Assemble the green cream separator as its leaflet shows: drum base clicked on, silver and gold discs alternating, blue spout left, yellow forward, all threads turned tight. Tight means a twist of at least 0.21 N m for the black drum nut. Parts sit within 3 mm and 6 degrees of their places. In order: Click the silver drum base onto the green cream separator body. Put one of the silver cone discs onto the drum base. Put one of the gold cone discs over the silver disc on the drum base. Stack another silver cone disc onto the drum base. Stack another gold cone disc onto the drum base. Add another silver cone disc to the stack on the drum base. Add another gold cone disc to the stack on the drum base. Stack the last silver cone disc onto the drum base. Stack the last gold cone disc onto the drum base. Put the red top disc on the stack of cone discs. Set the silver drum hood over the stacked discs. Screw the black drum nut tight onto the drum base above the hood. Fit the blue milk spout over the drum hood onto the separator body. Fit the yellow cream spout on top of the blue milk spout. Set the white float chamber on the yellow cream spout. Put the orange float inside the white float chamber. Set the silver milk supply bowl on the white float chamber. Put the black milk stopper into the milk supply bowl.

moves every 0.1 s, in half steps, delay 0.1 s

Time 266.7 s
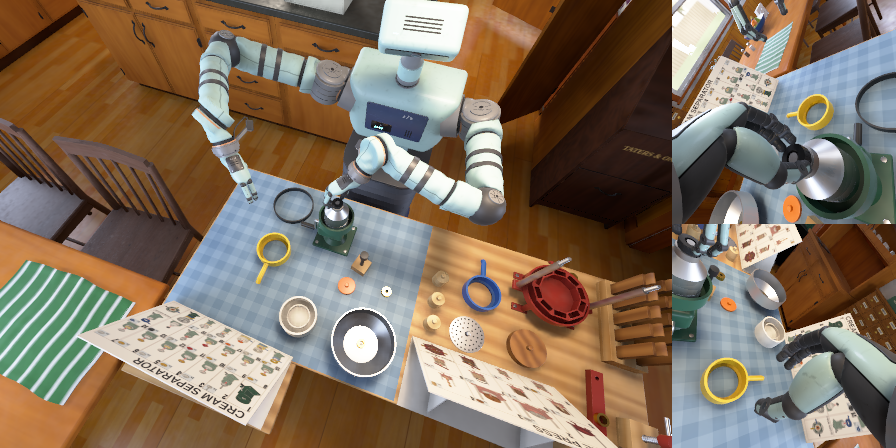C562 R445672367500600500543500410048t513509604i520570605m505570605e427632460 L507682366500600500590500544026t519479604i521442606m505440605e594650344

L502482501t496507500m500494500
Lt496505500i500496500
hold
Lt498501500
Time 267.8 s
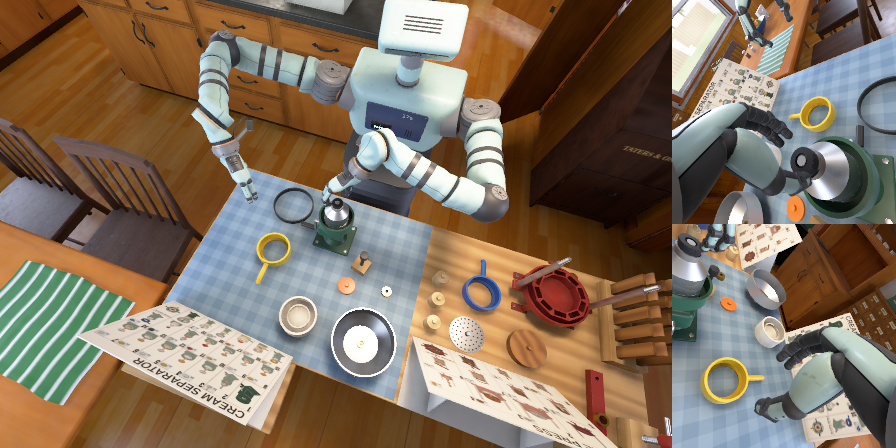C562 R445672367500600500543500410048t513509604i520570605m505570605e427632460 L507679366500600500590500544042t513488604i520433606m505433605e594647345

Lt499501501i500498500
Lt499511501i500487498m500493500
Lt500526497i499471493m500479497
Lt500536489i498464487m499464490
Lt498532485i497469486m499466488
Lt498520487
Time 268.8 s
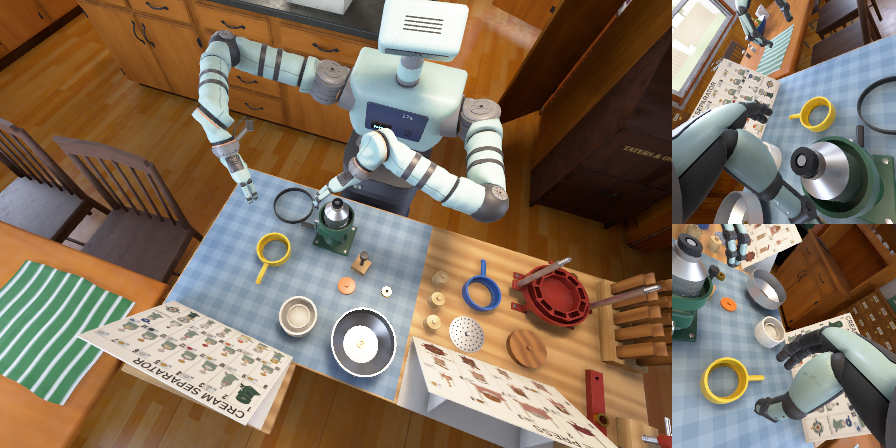C562 R445672367500600500543500410048t513509604i520570605m505570605e427632460 L507679366500600500590500544081t513530590i517390590m504390592e594647345

L554514477500478500500t500499501m500502501e547508492
L582524467500468500500e572510491
L594528462500464500500
L596530459500462500500
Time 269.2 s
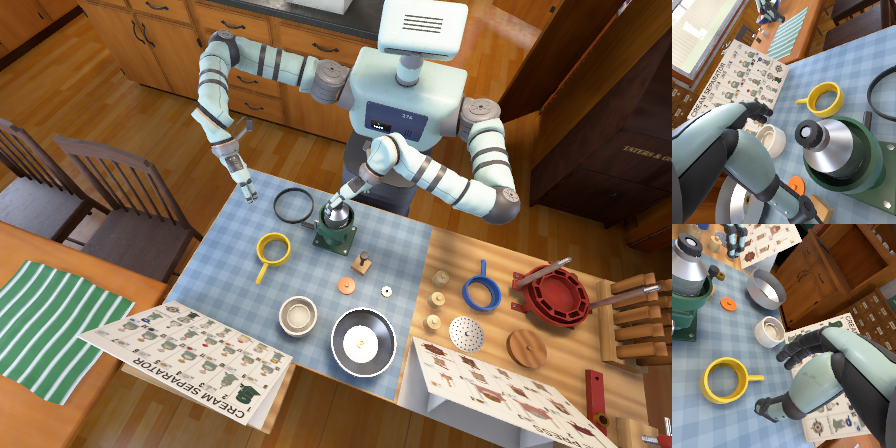C562 R445672367500600500543500410048t513509604i520570605m505570605e427632460 L517682362500600500583500556081t513530590i518392591m503391592e604648343

L596530459500462500500
L596530459500462500500
L599530458501462498500
L599530458501462498500
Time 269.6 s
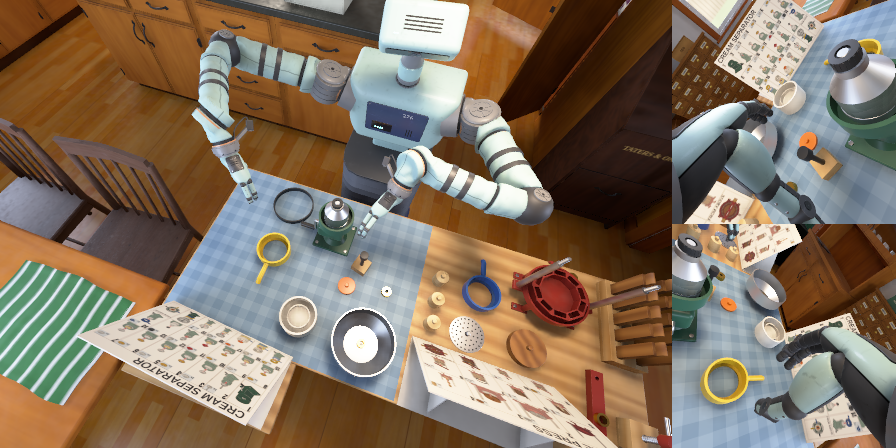C562 R445672367500600500543500410048t513509604i520570605m505570605e427632460 L537690353499600500564501577081t513530590i518392591m503391592e623648344

L598530460501462498500
L598530460499460497500
L596530459498460499500
L596530459500462500500
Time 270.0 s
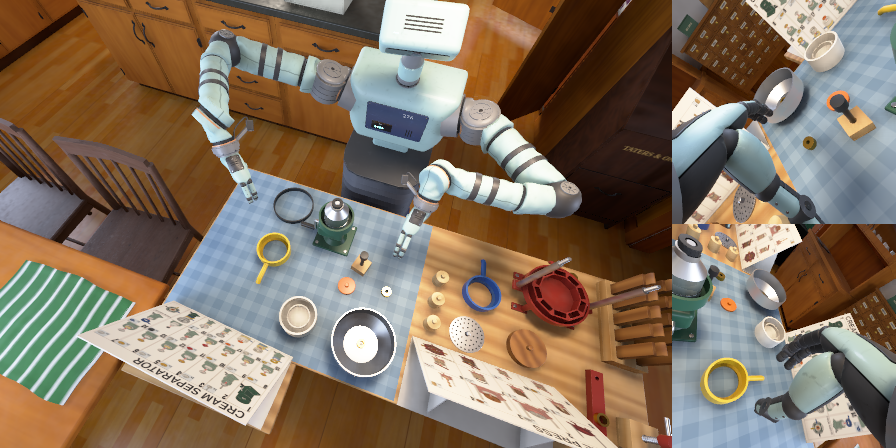C562 R446672367500600500543500410048t513509604i520570605m505570605e427632460 L559697343499600500539500592081t513530590i518392591m503391592e642649350

L596530459501462498500
L596530459499462497500
L595530461498462499500
L595530461498462499500
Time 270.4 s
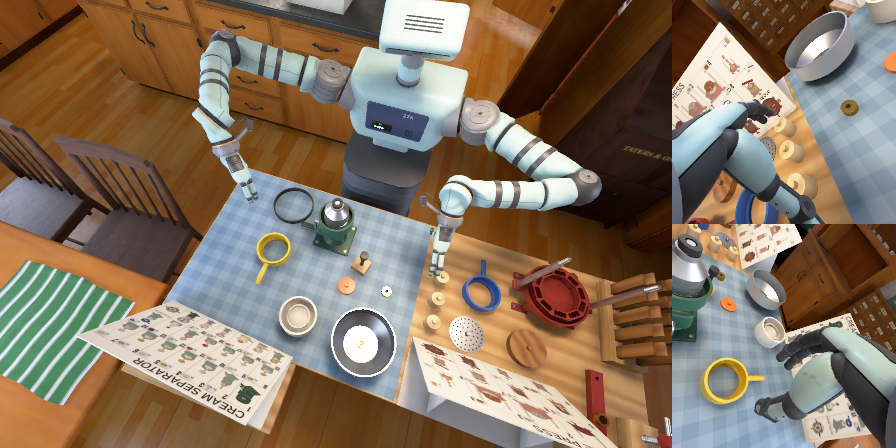C562 R446672367500600500543500410048t513509604i520570605m505570605e427632460 L579704334499600501511500599081t513530590i518392591m503391592e657649360

L594530460500462500500
L594530460500462500500
L595528461498462499500
L595528461499462497500
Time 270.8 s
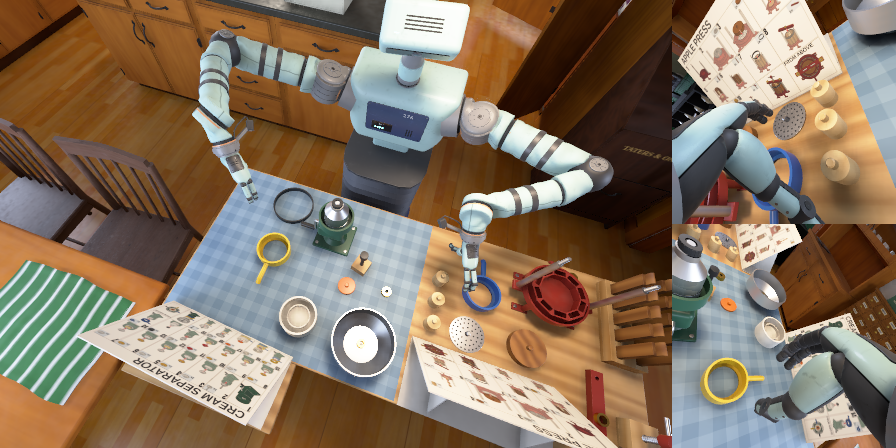C562 R446672367500600500543500410048t513509604i520570605m505570605e427632460 L600711325499600501482499598081t513530590i518392591m503391592e666647369

L594530460501462498500
L583536465500468500500
L565548472498474499500
L540542485498482499500
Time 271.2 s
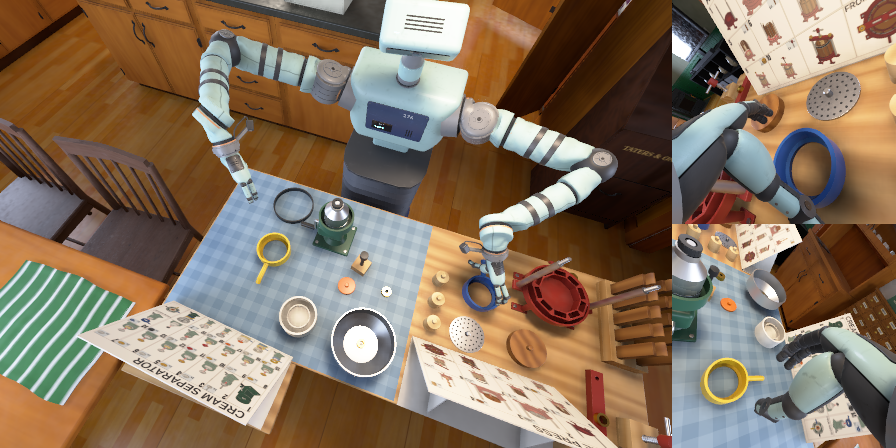C562 R446672367500600500543500410048t513509604i520570605m505570605e427632460 L620719316499600501456499590081t513530590i518392591m503391592e670647373

L517520496
hold
L499496502
L499496502
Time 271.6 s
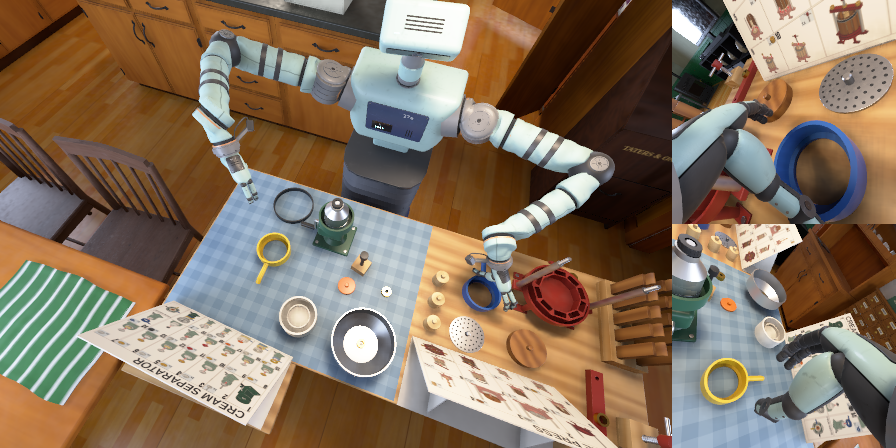C562 R446672367500600500543500410048t513509604i520570605m505570605e427632460 L625725314499600500449500586081t513530590i518392591m503391592e670649373

L497502501
L496510502
L496518502
L499522502
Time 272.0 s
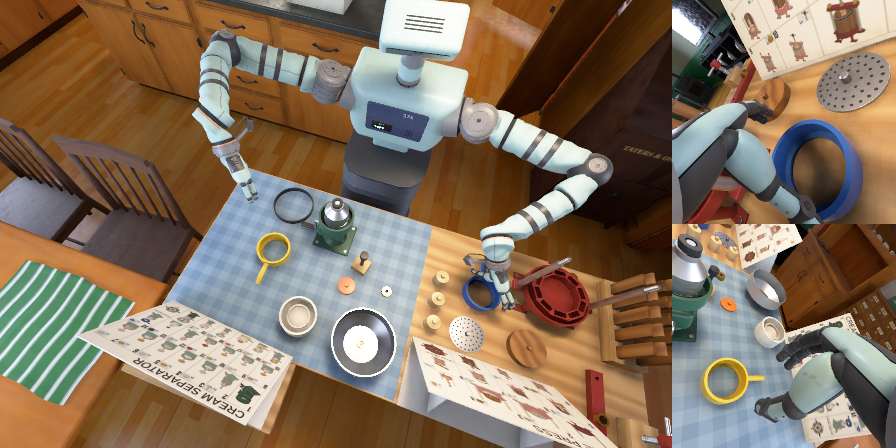C562 R446672367500600500543500410048t513509604i520570605m505570605e427632460 L625727314499600500449500586081t513530590i518392591m503391592e670650372

L499524502498500499500
L499526502
L501524503
L501516503
